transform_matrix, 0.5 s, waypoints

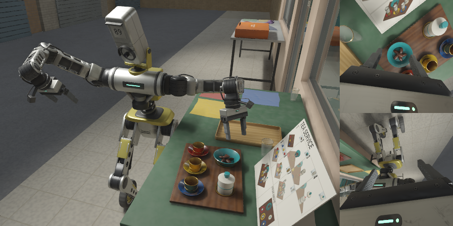R 369 -217 265, -57 17 -81, -10 -98 -14, 110. L 252 537 154, 24 23 -94, 71 -71 1, 75. Base. Camera 1271 555 755, -85 -26 -45, -30 95 0
right matrix: 0.818 -0.097 -0.567 0.369 0.003 -0.985 0.173 -0.217 -0.575 -0.143 -0.806 0.265; gripper: 0.110
left matrix: 0.663 0.709 0.240 0.252 0.669 -0.706 0.233 0.537 0.335 0.006 -0.942 0.154; gripper: 0.075
base: 0.000 0.000 0.000

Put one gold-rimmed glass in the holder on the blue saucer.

right matrix: 0.819 -0.097 -0.566 0.369 0.003 -0.985 0.173 -0.217 -0.574 -0.143 -0.806 0.265
left matrix: 0.502 0.855 0.134 0.145 0.825 -0.519 0.224 0.675 0.260 -0.002 -0.965 0.139
